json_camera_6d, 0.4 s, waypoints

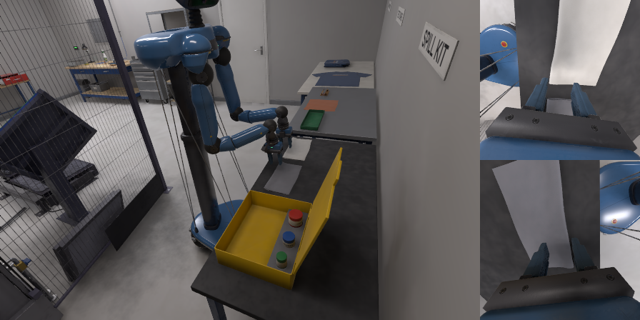R 208 12 1377, 21 86 47, -87 -5 49, 46. L 295 -92 1524, 21 86 47, 88 5 -48, 46. Base. Camera 1702, -10 -84 -54
{"right": {"position": [0.208, 0.012, 1.377], "rotation": [-0.440, 0.511, -0.738, -0.872, -0.048, 0.487], "gripper": 0.046}, "left": {"position": [0.295, -0.092, 1.524], "rotation": [0.434, -0.514, 0.740, 0.876, 0.048, -0.481], "gripper": 0.046}, "base": [0.000, 0.000, 0.000]}

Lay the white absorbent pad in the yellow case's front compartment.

{"right": {"position": [0.269, -0.052, 1.505], "rotation": [-0.407, 0.528, -0.745, -0.904, -0.117, 0.411], "gripper": 0.046}, "left": {"position": [0.349, -0.157, 1.654], "rotation": [0.402, -0.529, 0.748, 0.906, 0.110, -0.409], "gripper": 0.046}, "base": [0.000, 0.000, 0.000]}
